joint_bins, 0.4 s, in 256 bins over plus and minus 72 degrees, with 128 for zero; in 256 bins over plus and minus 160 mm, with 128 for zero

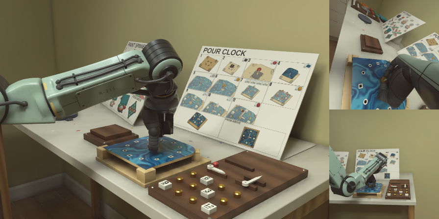R joints 1 21 85 35 -94 -67, 619 110 858, -1 0 -100, 30 95 -1, 7, tips 22 37 128, 24 75 130, 8 52 85, -13 49 76. Torso joints 677. Camera 396 -686 1164, 29 93 -24, 95 -30 0

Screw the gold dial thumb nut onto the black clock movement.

122 113 150 103 151 186 0 128 128 128 128 128 128 128 128 124 128 129 125 128
